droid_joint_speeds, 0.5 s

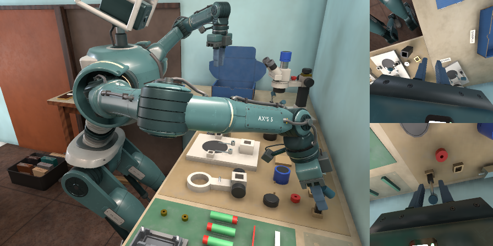R joints 110 51 -122 88 82 -57 55, 595 -341 52, 43 -10 -90, 23 97 0, 36. L joints 135 59 -104 113 121 -104 14, 357 260 252, 0 0 -100, 66 75 0, 22. Torso joints 263. Base. Camera 325 -852 472, -9 91 -41, 100 10 -1

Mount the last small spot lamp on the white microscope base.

[-0.07, -0.01, -0.01, -0.01, -0.05, 0.05, 0.03, 0.68, 0.00, 0.00, 0.00, 0.00, 0.00, 0.00, 0.00, 0.80, 0.000, 0.000, 0.000, 0.000]
